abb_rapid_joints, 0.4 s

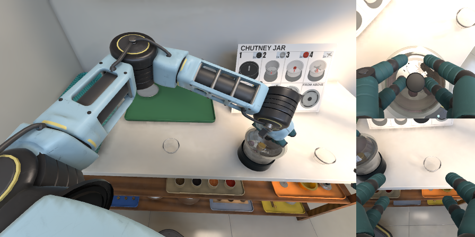R joints 91 98 -93 132 -97 39 -83, 479 -280 184, 67 38 -64, 50 -87 0, 78, tips 18 -47 131, 19 47 131, -19 47 131, -19 -47 131. L joints 100 17 -101 100 -116 64 -20, 535 -51 146, 54 -22 -81, -37 -93 1, 20, tips 19 18 131, 19 -18 131, -19 -19 131, -19 19 131. Torso joints 686. Base. Head 32 48. Camera 120 41 545, 56 36 -74, 54 -84 0
T_ROB_R: MoveAbsJ [91.2,97.6,-92.9,132.0,-97.1,38.8,-82.5], vmax, fine, tool0;
T_ROB_R: g_MoveTo 78.4;
T_ROB_R: Set_thumb [18.4,-47.2,130.9];
T_ROB_R: Set_index [18.6,47.4,130.9];
T_ROB_R: Set_middle [-18.6,47.5,130.8];
T_ROB_R: Set_ring [-18.6,-47.0,131.1];
T_ROB_L: MoveAbsJ [99.7,17.2,-101.5,99.6,-116.3,63.9,-19.6], vmax, fine, tool0;
T_ROB_L: g_MoveTo 19.7;
T_ROB_L: Set_thumb [18.5,18.0,131.3];
T_ROB_L: Set_index [18.6,-18.0,130.9];
T_ROB_L: Set_middle [-18.6,-19.4,131.4];
T_ROB_L: Set_ring [-18.6,19.3,131.4];
Set_torso [686.1];
Set_base [0.0,0.0,0.0];
Set_head [32.4,48.0];

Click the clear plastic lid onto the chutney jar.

T_ROB_R: MoveAbsJ [91.2,97.3,-92.9,131.7,-97.0,38.7,-82.6], vmax, fine, tool0;
T_ROB_R: Set_thumb [18.4,-47.5,130.8];
T_ROB_R: Set_middle [-18.6,47.2,130.8];
T_ROB_R: Set_ring [-18.6,-47.4,131.4];
T_ROB_L: MoveAbsJ [98.0,16.7,-102.7,99.0,-118.4,62.6,-18.8], vmax, fine, tool0;
T_ROB_L: g_MoveTo 20.2;
T_ROB_L: Set_thumb [18.5,18.4,131.0];
T_ROB_L: Set_index [18.6,-18.3,131.0];
T_ROB_L: Set_middle [-18.6,-6.4,127.5];
T_ROB_L: Set_ring [-18.6,6.3,127.4];
Set_head [32.3,47.9];
